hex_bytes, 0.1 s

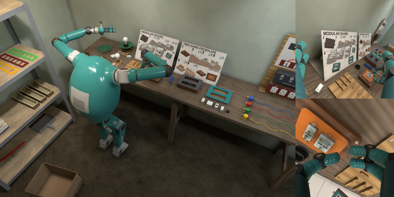R -9 1267 1519, 7 98 16, -97 11 -23, 13, tips 0 -16 130, 12 14 130, -12 15 130. L -320 1008 1815, 98 7 16, 18 -35 -92, 126, tips 0 75 145, 12 -74 147, -12 -74 147. Base. Camera 2171, 0 73 68, 100 0 0

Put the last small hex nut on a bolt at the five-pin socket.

73C8FA7FE81D7A27FBE50800800800800800800800800800800800800800800800000800800800800800800800800800800800800
